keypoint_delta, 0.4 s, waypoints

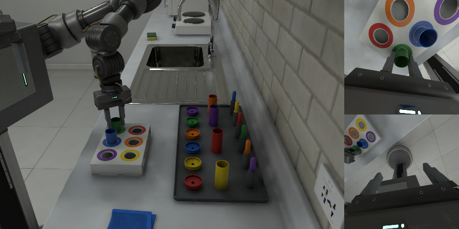R -388 265 650, 0 100 0, -40 0 -92, 110. L -198 534 894, 0 100 0, -89 0 -45, 34. Base. Camera 606, -1 49 87, 100 2 0

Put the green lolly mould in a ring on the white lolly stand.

R500500500 L500500500489501495510501505 B500500500
